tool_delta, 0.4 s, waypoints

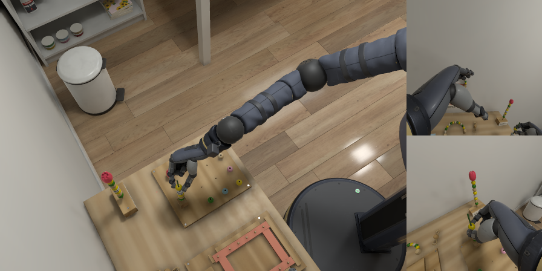R -98 991 333, -21 72 -66, -95 0 31, 7, tips 16 30 125, 15 60 126, 7 44 68, -10 42 61, -22 40 55. L 116 744 39, -75 38 55, 67 42 61, 96, tips 15 12 123, 21 -106 124, 4 -106 125, -13 -107 122, -28 -104 102. Base. Camera 1154, -3 90 44, 100 3 0

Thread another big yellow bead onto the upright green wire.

R487500514500500500493t501507498i501494498m500500501r500500500l500500500 L500500500 B500500500
